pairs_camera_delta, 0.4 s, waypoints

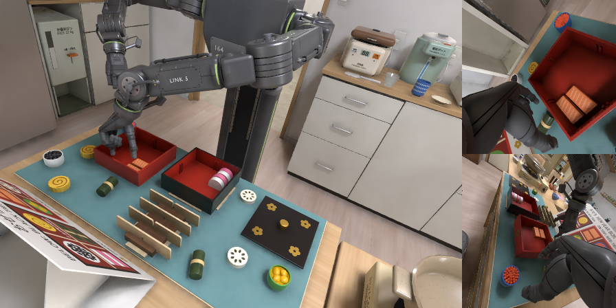R -348 -201 871, -16 79 59, 39 60 -70, 35, tips 13 7 104, 13 73 105, 5 37 62, -8 34 56, -18 33 50. L -283 -4 701, 3 96 28, 90 9 -43, 43, tips 12 -1 105, 12 -77 105, 5 -37 62, -8 -34 55, -18 -33 50. Base. Camera 1281, 17 -79 -59

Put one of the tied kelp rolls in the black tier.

R: position x=+0 y=+0 z=+0 rotation rx=+0.1 ry=+0.0 rz=+0.0 grip=+1 thumb thumb_x=+0 thumb_y=+0 thumb_z=+0 index index_x=+0 index_y=+0 index_z=+0 middle middle_x=+0 middle_y=+0 middle_z=-1 ring ring_x=+0 ring_y=+0 ring_z=+0 little little_x=+0 little_y=+0 little_z=+0 | L: position x=-36 y=+57 z=-16 rotation rx=+20.7 ry=-14.4 rz=+5.8 grip=+1 thumb thumb_x=+0 thumb_y=+0 thumb_z=+0 index index_x=+0 index_y=-1 index_z=+0 middle middle_x=+0 middle_y=+0 middle_z=+0 ring ring_x=+0 ring_y=-1 ring_z=+0 little little_x=+0 little_y=+0 little_z=-1 | base forward=+0 left=+0 turn_left=+0.0
